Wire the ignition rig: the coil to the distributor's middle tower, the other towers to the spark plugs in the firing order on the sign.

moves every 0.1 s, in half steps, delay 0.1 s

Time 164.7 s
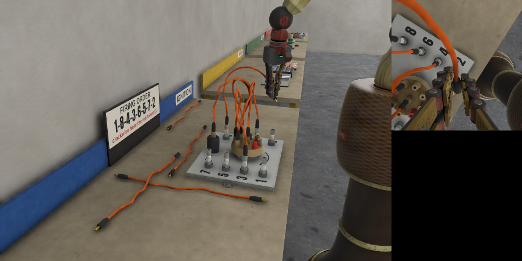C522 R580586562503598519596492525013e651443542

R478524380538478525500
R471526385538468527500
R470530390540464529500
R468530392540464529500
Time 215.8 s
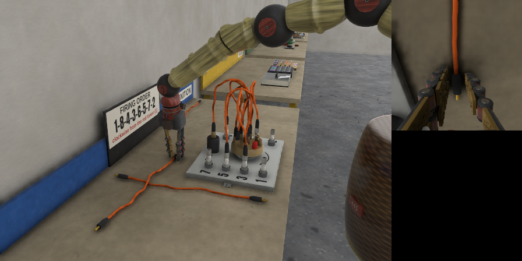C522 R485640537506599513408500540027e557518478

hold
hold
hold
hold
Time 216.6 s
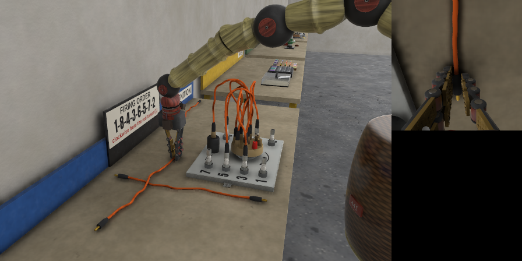C522 R485640537506599513408500540014e557518478

hold
hold
hold
R504472497
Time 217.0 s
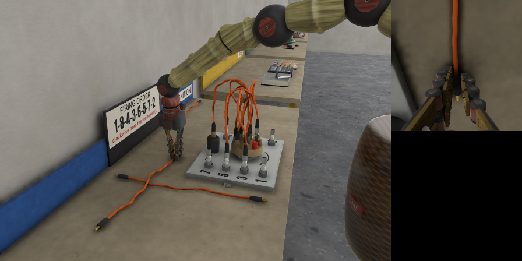C522 R485640537506599513408500540013e557518478

R501444496500502502500
R498412490503506505500
R498396480506512509500
R493384463514524518500
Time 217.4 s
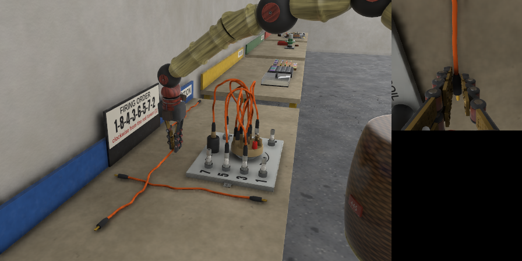C522 R485628536503599514409497542013e559509477

R487382447519536525500
R485386436522544530500
R482388432525546532500
R484394430525546534500
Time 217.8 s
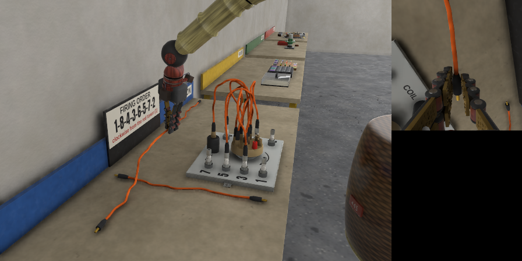C522 R481602523488594533429469564013e568480460

R486398429524544536500
R493408424522540540500
R500418418523538542500
R511432410523534544500
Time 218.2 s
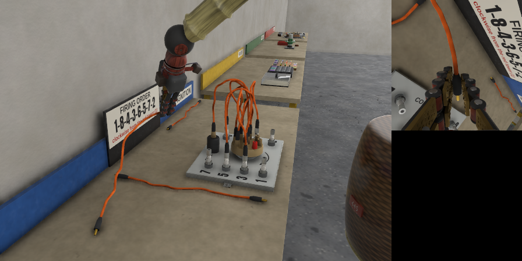C522 R479585510477583551458445572013e576470447

R516444405523528544500
R524460397524524548500
R534474393527520552500
R542488404525518554500
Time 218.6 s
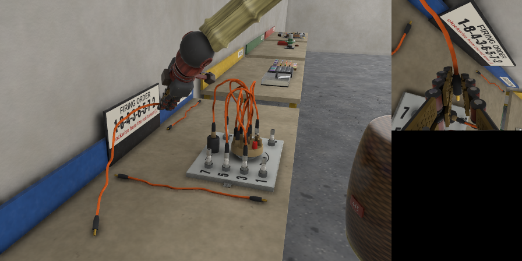C522 R482575489464563569493425565013e590471431

R546498422524518556500
R547508452520520557500
R547520482516520558500
R547528513512522559500
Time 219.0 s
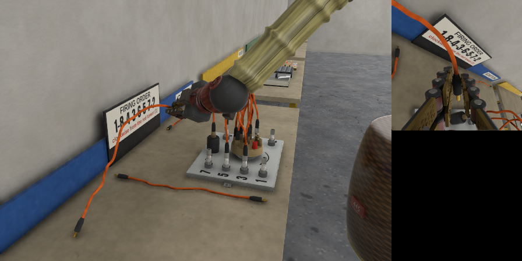C522 R491576474455534582532420551013e598479420

R553534538510524559500
R554538558508524560500
R558544574506524560500
R558546584504526558500
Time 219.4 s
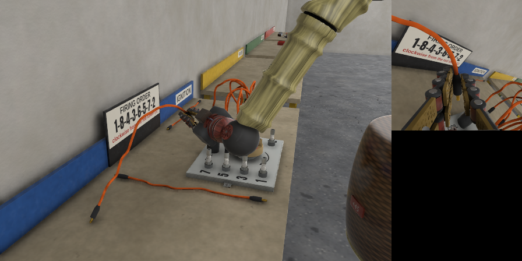C522 R501583482459510591570439538013e590489420

R556548587502524559500
R551556582495526556500
R548572576484526552500
R538576560476524542500
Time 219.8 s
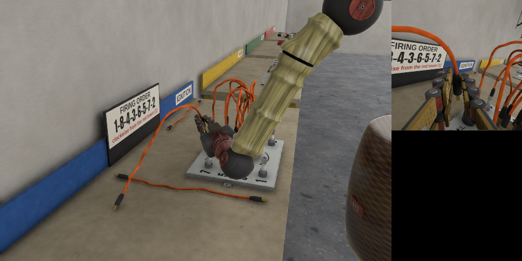C522 R511595499475497597594473523013e583505426

R529572543469520531500
R519558525472516522500
R513542516478510515500
R508522509487504509500
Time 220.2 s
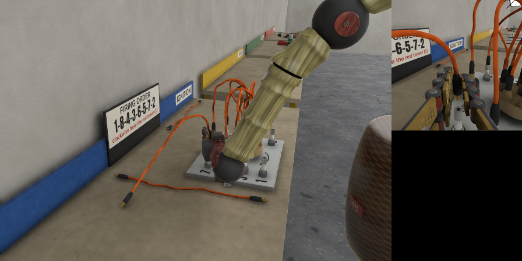C522 R516609507488510599599497513013e580513430

R505506503493502504500
Re440472508
R502496500
Re438476506
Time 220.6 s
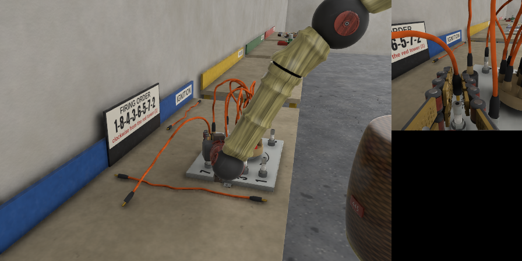C522 R517611508489514598599500511013e580513431

Re438476506
Re438476506
R502496502
Re438476508
Re438476508
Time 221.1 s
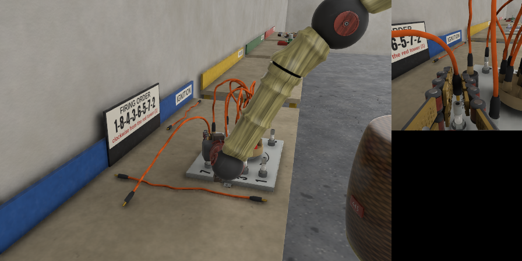C522 R517611508489514598599500511013e580513431

Re438476506
Re438476506
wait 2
R502504500501500504500
R500510500501500506500
R500512500
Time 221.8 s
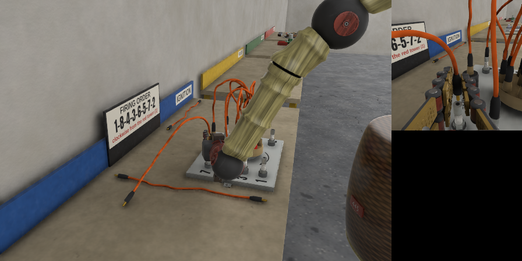C522 R517612508489514598599502511013e579514431

R502510500
R504510499
R504512499
R502508500
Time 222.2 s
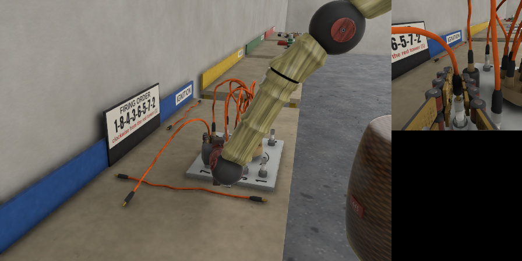C522 R517614508489513598599502511013e579516431

hold
R502506502
hold
R502506502
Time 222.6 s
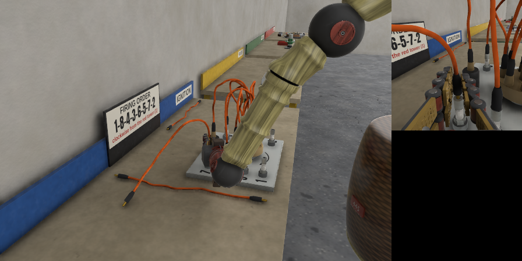C522 R517615508489512599599502511013e578517431

R502514502
R503522504496498501500
R503524504
R503518504
